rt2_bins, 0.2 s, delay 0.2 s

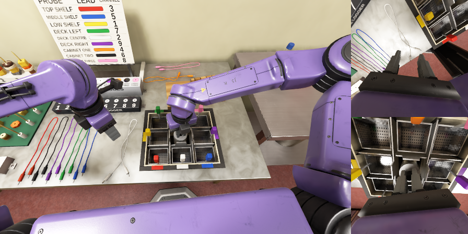R 371 -52 110, 0 0 -100, 20 -98 0, 16. L 349 179 217, -1 0 -100, -78 -62 1, 46. Base. Head -6 57. Camera 120 -7 622, 54 -5 -84, -10 -100 0

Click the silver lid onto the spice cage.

0 128 128 128 128 127 128 145 128 128 128 128 128 128 130 128 128 128 128 128
